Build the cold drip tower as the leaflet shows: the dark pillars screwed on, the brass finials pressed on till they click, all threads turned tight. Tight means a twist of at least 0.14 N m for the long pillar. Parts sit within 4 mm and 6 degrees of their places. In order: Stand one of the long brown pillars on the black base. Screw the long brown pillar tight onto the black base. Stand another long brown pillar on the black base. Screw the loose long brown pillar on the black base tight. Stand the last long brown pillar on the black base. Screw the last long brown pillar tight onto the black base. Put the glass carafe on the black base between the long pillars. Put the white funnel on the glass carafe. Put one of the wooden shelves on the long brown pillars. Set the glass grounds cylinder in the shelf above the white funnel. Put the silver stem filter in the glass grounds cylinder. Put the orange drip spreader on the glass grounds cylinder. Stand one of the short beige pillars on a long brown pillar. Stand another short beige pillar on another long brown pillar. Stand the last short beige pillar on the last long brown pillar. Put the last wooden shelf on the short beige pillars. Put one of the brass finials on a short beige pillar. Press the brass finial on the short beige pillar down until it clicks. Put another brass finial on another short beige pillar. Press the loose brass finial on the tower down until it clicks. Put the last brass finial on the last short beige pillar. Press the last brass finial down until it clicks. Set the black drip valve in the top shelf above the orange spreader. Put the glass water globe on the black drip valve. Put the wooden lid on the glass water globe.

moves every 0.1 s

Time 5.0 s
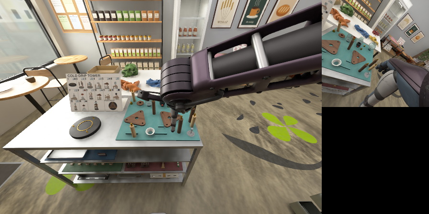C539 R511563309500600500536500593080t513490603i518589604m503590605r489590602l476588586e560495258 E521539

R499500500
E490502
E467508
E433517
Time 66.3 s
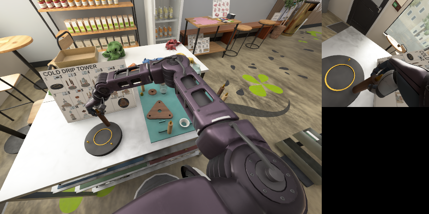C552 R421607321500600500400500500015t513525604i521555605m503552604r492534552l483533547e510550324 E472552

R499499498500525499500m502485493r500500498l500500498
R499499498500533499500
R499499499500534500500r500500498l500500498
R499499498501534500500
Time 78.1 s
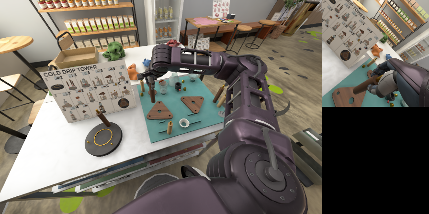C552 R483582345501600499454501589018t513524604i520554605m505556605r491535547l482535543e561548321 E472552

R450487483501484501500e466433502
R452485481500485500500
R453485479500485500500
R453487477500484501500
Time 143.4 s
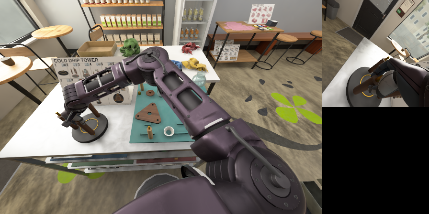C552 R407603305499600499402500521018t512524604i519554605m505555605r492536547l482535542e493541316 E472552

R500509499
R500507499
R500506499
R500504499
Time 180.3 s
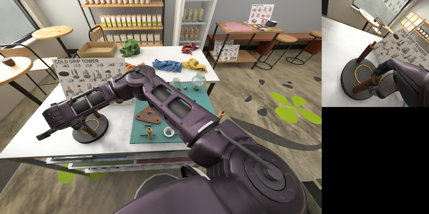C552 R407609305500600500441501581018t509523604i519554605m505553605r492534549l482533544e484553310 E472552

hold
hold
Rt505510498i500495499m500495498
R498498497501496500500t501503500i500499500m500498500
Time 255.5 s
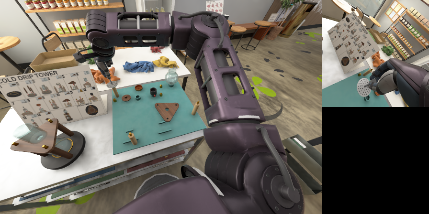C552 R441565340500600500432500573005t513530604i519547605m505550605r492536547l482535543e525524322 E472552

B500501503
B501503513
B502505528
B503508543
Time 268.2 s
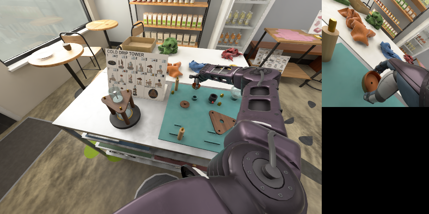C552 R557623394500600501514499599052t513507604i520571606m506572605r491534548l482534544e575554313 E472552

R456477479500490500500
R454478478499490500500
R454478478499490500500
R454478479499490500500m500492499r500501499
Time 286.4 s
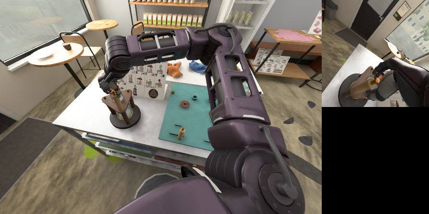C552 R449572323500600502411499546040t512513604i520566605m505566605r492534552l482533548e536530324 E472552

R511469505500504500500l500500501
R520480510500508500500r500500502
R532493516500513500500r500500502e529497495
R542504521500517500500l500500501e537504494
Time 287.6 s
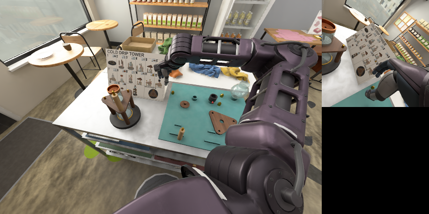C552 R503577349500600501465499594040t512513604i520566605m506566605r492534556l482532550e576535311 E472552

R550513516500520499500
R550512515500519499500
R550512514500519499500
R551512512500520500500
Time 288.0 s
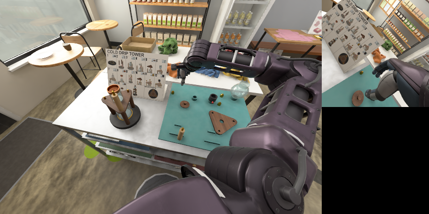C552 R525582356500600501493499600040t512513604i520566605m506566605r492534556l482532550e586542303 E472552

R551512511500520500500
R552512510500519499500
R552512508500519499500
R552512506501520500500
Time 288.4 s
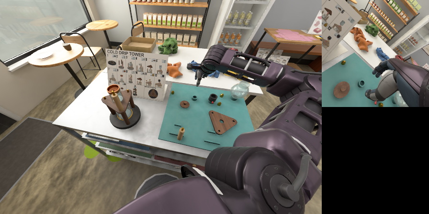C552 R548588360500600501523499597040t512513604i520566605m506566605r492534556l482532550e594548294 E472552

R552512505500519500500
R553512505500519500500
R553513504500519499500
R553512502500520499500e506508487
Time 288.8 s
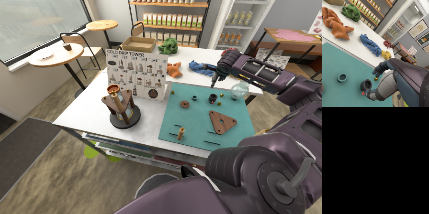C552 R571594363500600500550500587040t512513604i520566605m506566605r492534556l482532550e598551287 E472552

R553512501500520500500e505507489
R553512501500519500500e504506490
R550511501500518499500e503503493
R545510501500517499500e501502497
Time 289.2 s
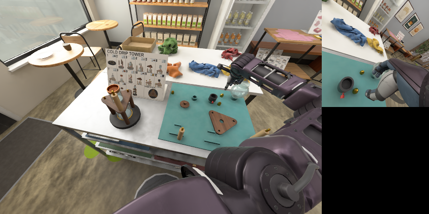C552 R594599363500600500572500569040t512513604i520566605m506566605r492534556l482532550e600553283 E472552

R533508500500512499500
R520504500501508499500
R508501500
R501500500
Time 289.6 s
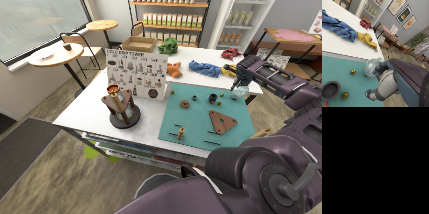C552 R602601364500600500579499562040t512513604i520566605m506566605r492534556l482532550e601553282 E472552

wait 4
R498499500
hold
hold
R499499500
hold
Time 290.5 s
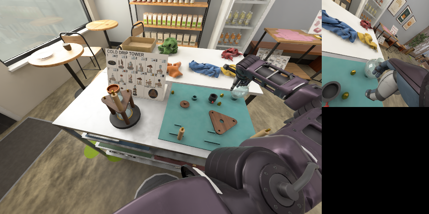C552 R602600364501600500579499562040t512513604i520566605m506566605r492534556l482532550e600553282 E472552

hold
B501502495
B506509482
B512518464
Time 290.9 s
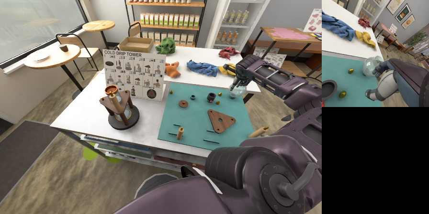C552 R601601364500600500579500562040t512513604i520566605m506566605r492534556l482532550e599553284 E472552

R496498499500500500500 B517525449
B520528442
B520529441
B517525448
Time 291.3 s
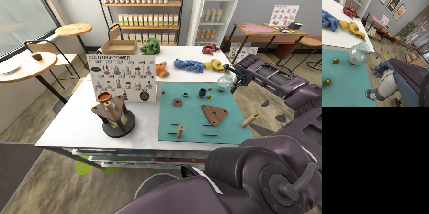C552 R602600364500600500579500562040t512513604i520566605m506566605r492534556l482532550e601553284 E472552

B513519461
B507510479
B503506488
B503510481
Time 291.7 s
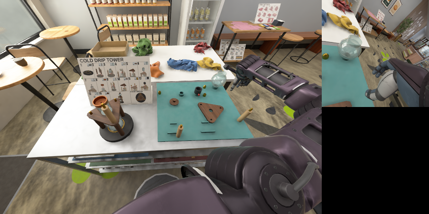C552 R602601364500600500579500562040t512513604i520566605m506566605r492534556l482532550e600553283 E472552

B506519464
B509526449
B511531441
B512531440
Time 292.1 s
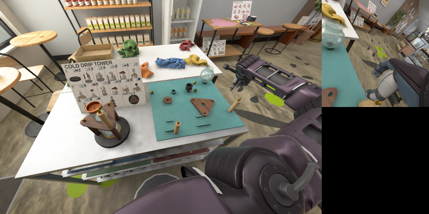C552 R602600364500600501579499562040t512513604i520566605m506566605r492534556l482532550e601553285 E472552

B510527447
B507520461
B504511479
hold
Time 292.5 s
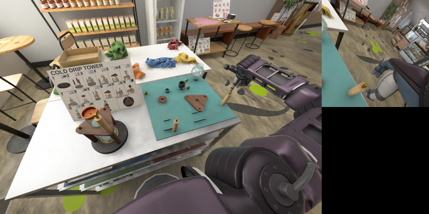C552 R602600364500600501579500562040t512513604i520566605m506566605r492534556l482532550e601553283 E472552

hold
hold
hold
hold
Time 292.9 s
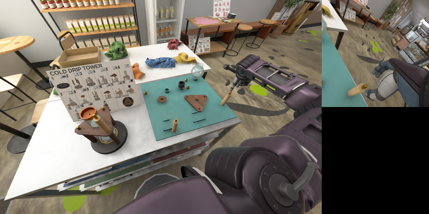C552 R602600364500600500579500562040t512513604i520566605m506566605r492534556l482532550e600553282 E472552

hold
hold
hold
hold
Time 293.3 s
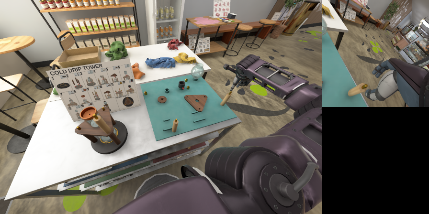C552 R602600364500600500579500562040t512513604i520566605m506566605r492534556l482532550e600553282 E472552

R498503499500498500500
R498508499500495500500
R498515499500494500500
R498520499500494500500
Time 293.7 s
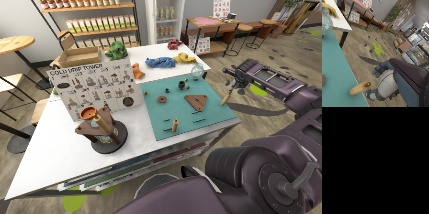C552 R601605364500600500574500567040t512513604i520566605m506566605r492534556l482532550e601553282 E472552

R499526499500496500500
R499529499t500506500i500494500m500494500
R499524499t500512500i500488500m500488500
R499515499t500512500i500488500m500488500
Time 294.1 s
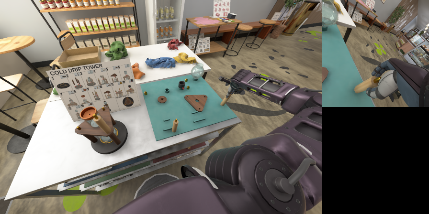C552 R602616363500600500573500569025t512520605i520558605m506558606r492534556l482532550e600553283 E472552

R499506499
Rt501504499i500498499m500498499r500500499l500500499
R499500500t501509497i499497499m499496498r500500497l500500498
Rt502515495i499495498m499494497
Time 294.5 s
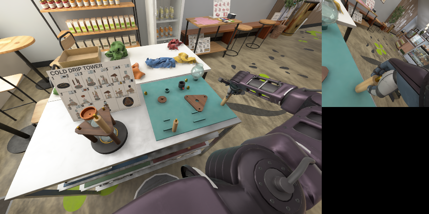C552 R601617364500600500573500569019t513523604i520555605m505555605r492534554l482533549e600553283 E472552

R499500500t501514496l501500498
Ri499493498m500492497r500500498l501500498
Rr500500498
Rr500500498l500500498
R499498499r500500498l500500498
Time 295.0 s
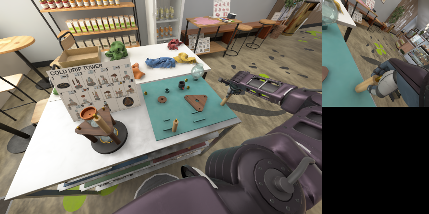C552 R601617364500600500573500569018t513524604i519555605m505555605r492534551l483533546e600553283 E472552

R498493500
R496486500500499500500r500500498l500500498
R488480500500497500500
R478476501500495500500
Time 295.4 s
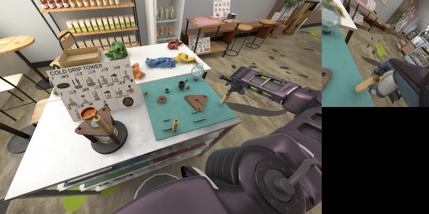C552 R598611364500600500570500571018t513524604i519555605m505555605r492534549l482533544e600553282 E472552

R464478502500491500500t500513496r500501498l500501499
R452482503500488500500
R447484504499487500500
R445484504499487500500
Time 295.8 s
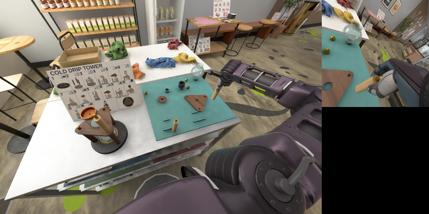C552 R578603365500600500557500582018t512524604i519555605m505555605r492535548l482534544e599552285 E472552

R445484502500486500500r499501499l500501499
R445484501500486500500
R445484501500486500500
R445484500500486500500
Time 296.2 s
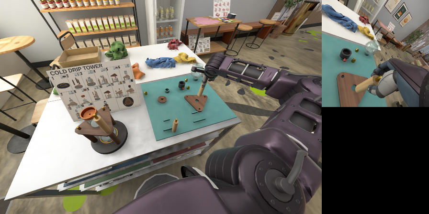C552 R554596366501600500539499592018t512524604i519555605m505555605r491535547l482535543e594549294 E472552

R446484498500486501500
R446484497500486501500
R445484495500486500500e479483521
R446483494500486500500
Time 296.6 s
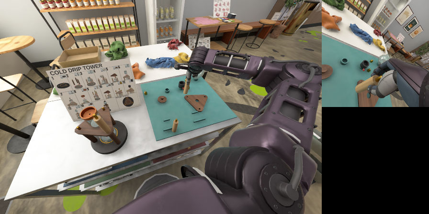C552 R531589364501600501518499598018t512524604i519555605m505555605r491535547l482535543e586544303 E472552

R446482493500485500500
R446484490499485500500e475477518
R448483489499486501500e473474516
R448482487500486501500e471474514
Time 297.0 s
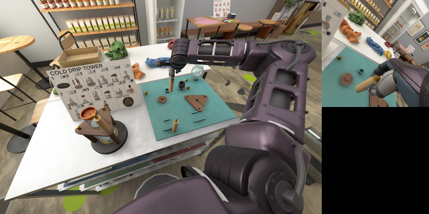C552 R508582360500600500497500600018t512524604i519555605m505555605r491535547l482535543e574535312 E472552

R448483484500485500500e470475512
R448482482500485500500e469476510
R449483481500485501500
R450483479500485501500
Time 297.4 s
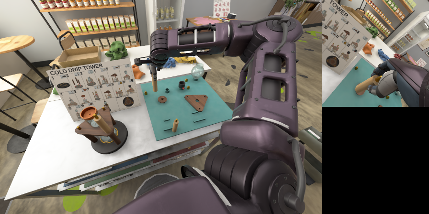C552 R486575352500600500474500597018t512524604i519555605m505555605r491535547l482535543e561524316 E472552

R451483477500486500500
R451483475500486500500e467484505
R452483473500485501500e467484502
R453482472500485501500
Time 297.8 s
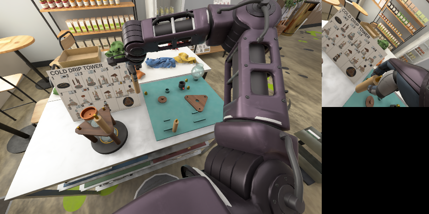C552 R465568341500600500454500589018t512524604i519555605m505555605r491535547l482535543e546518319 E472552

R454483470500486500500
R455484469500486500500
R456484468500486501500e466489496
R457483467500486501500e466488494
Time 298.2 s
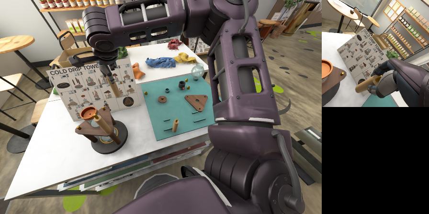C552 R446561328500600500436500577018t512524604i519555605m505555605r491535547l482535543e531513318 E472552

R457483466500486500500e465490493
R457485465500486500500e464493492
R458489464500486501500e464496490
R458493463500486501500e464498489
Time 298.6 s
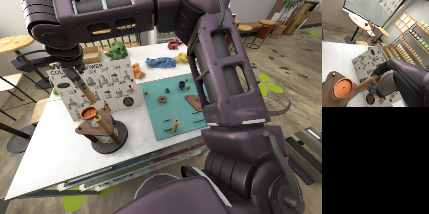C552 R428555313500600500421500562018t512524604i519555605m505555605r491535547l482535543e515509314 E472552

R459498464500486501500e463501489
R462505466500488500500e465506490
R470516472500490500500t499513496r500501500l500501500e471514496
R480525481500493501500
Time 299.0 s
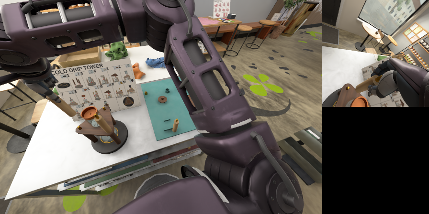C552 R414560300501600500412501548018t512524604i519555605m505555605r491536547l482535543e500513310 E472552

R488528489500496501500
R494526493
R497518496500499500500
R498510497
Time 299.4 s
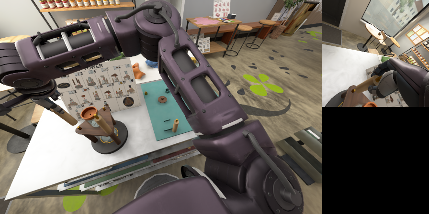C552 R411570298501600500411500545018t511524604i519554605m505555605r491536547l481535543e495518311 E472552

R499504498
Rt502514496
hold
hold
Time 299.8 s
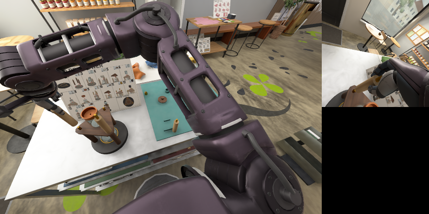C552 R411570298500600500411500545018t511524604i519554605m505555605r491536547l481535543e495519311 E472552

hold
hold
R502500499
hold
hold
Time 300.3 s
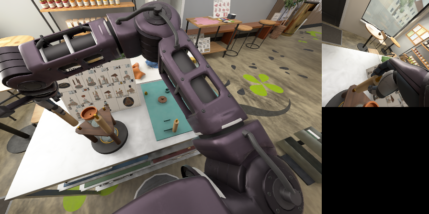C552 R411570298500600500411500545018t511524604i519554605m505555605r491536547l481535543e495519311 E472552

R500499498
hold
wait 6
R500506498500499501500
R500513497500499502500
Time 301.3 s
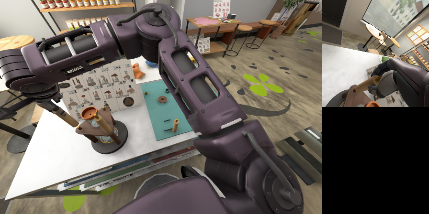C552 R411572297499600500410500544018t511524604i519554605m505555605r491536547l481535543e496519311 E472552

R500514498t503514496
R500512498
R500511498
R500511499
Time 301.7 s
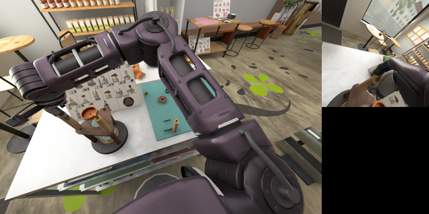C552 R411578297499600500410499544018t513524604i519554605m505554605r491536547l481535543e495523313 E472552

R500510499
R500508499e498501499
R500504498
R500501498
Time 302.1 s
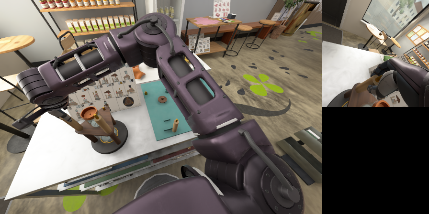C552 R411580297498600500410499544018t513524604i519554605m505554605r491536547l481535543e494523313 E472552

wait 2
Rt500507498i500497499m500497499
Rt501500500i500499500m500499500
Rt500498500i500502500m500502500
Rt500496500i500504500m500504500
R500500499t500491500i500511500m500511500r500500501l500500501
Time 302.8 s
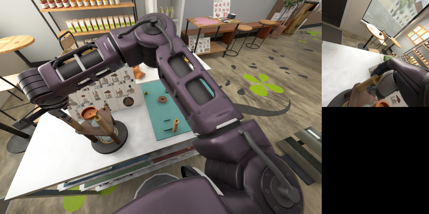C552 R411580297499600500410499544022t513521604i520556605m505556605r491536547l481535543e495523313 E472552

Rt500491500m500510500r500500503l500498504
Rt500494500i500507500m500507500r500499503l500499503
Ri500502500r500498505l501498504
Rr500499503l500500502
